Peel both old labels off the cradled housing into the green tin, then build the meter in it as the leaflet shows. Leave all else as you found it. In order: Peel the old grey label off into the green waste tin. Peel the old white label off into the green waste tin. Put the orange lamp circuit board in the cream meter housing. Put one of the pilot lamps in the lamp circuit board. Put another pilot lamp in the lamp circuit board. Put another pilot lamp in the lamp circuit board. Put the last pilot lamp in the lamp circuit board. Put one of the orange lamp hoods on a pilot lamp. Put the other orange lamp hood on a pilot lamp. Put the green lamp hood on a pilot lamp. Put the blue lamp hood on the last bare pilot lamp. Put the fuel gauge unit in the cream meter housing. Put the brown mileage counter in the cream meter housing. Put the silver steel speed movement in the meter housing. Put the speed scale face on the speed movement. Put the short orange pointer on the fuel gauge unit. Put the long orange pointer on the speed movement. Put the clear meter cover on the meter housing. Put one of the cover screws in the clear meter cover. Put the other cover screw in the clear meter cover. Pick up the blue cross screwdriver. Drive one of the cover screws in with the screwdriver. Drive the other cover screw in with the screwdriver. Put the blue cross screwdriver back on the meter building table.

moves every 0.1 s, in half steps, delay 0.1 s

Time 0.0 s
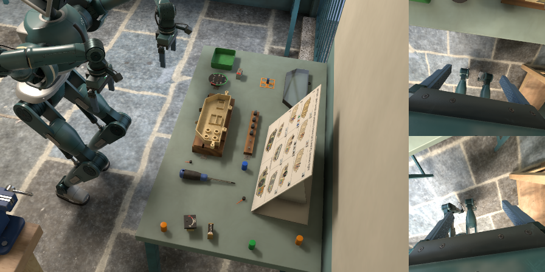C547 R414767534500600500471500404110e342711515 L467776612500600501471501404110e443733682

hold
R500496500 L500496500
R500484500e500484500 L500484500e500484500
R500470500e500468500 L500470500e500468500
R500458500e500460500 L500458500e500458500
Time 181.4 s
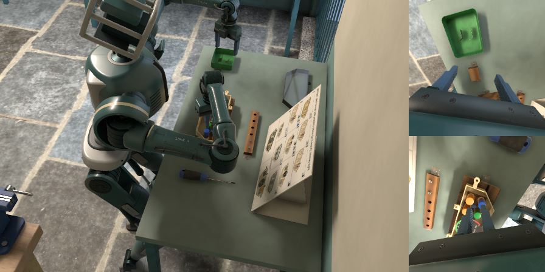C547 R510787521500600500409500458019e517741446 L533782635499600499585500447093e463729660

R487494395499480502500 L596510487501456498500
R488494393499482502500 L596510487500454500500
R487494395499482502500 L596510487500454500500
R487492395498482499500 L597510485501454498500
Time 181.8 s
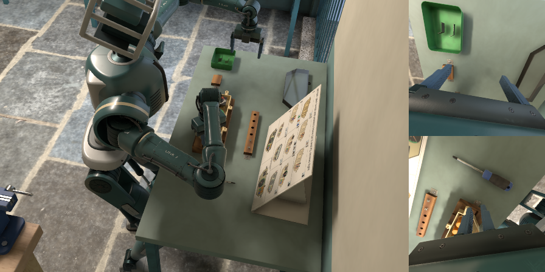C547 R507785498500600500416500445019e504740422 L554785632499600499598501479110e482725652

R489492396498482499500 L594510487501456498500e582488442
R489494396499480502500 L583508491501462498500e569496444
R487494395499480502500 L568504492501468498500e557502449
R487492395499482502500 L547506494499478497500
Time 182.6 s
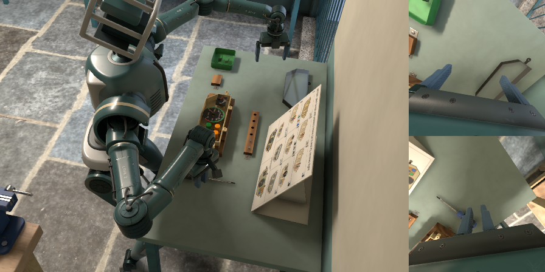C547 R502782454500600500434500425019e460736395 L576787629500600500599500514110e502724636

R489492396500480500500
R489494396497482501500
R488494397497482501500 L502500501
R489494407500482500500
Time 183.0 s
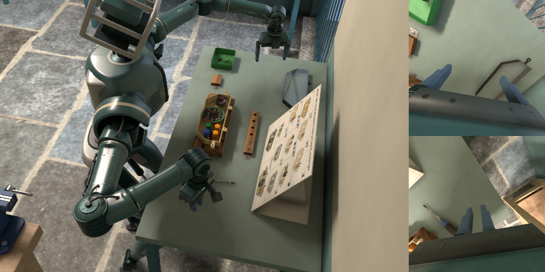C547 R499780428500600500446500416019e432731394 L576787629500600500599500514110e502724636

R490494424500486500500
R493496446497490501500
R498498467497494501500 L500500500
R499498486500496500500
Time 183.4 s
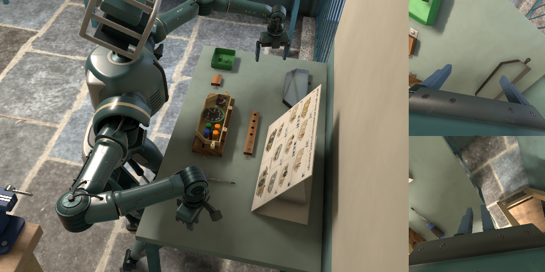C547 R498779415499600500453499411019e425730395 L576787629500600500599500514110e502724636

hold
R500500500
hold
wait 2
B500502498
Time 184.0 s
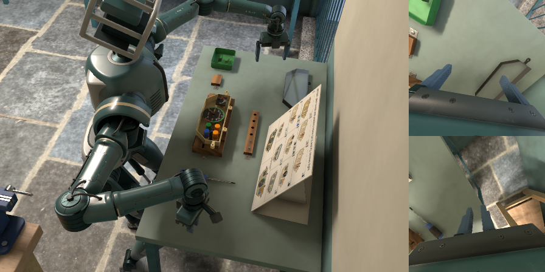C547 R498779415499600500454500411019e425729395 L576787629500600500599500514110e502724636

B500506492
B500512484
B501519475
B501525468
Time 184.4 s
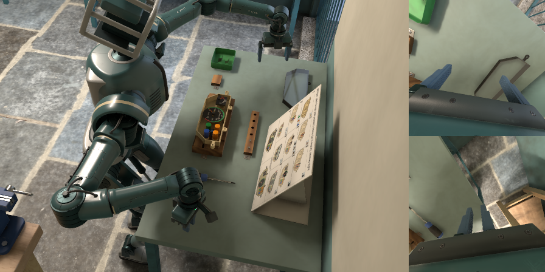C547 R492779416499600500450500413019e419729401 L581787627500600500600500510110e507724638

B501529462
B501531459
B501533456
B502533456
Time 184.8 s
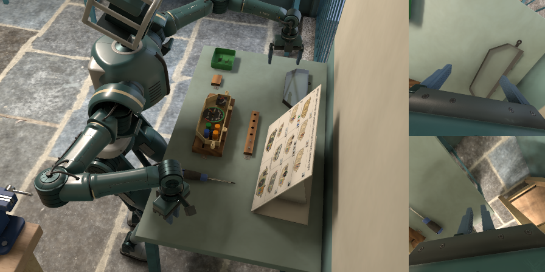C547 R481779422499600500441500419019e408729412 L591787623500600500600500499110e517724640

B502533457
B501531459
B501527464
B501522470
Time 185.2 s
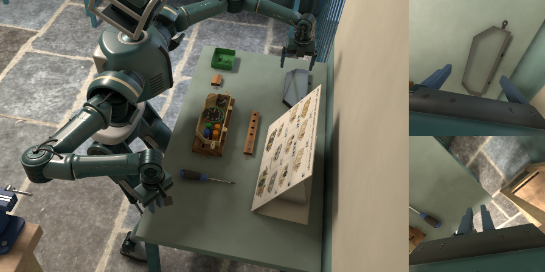C547 R467779432500600500430500428019e391729435 L605787615500600500599500485110e536724643

B501517477
B500511485
hold
hold
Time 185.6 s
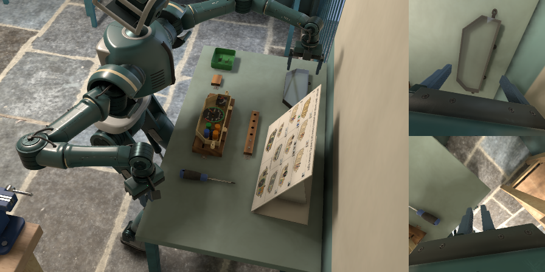C547 R462779436499600500427499432019e387729442 L609787611500600500598500480110e541724643

hold
hold
hold
hold
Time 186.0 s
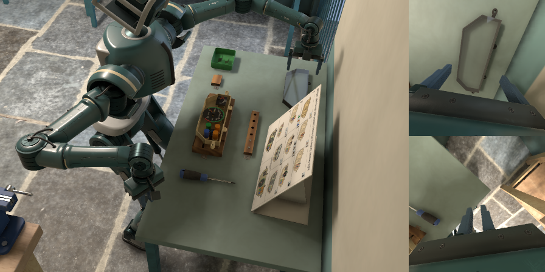C547 R462779436499600500427500432019e387729442 L609787611500600500598500480110e541724643

hold
L499512502
L499526502
L500546504
L500560504500498500500
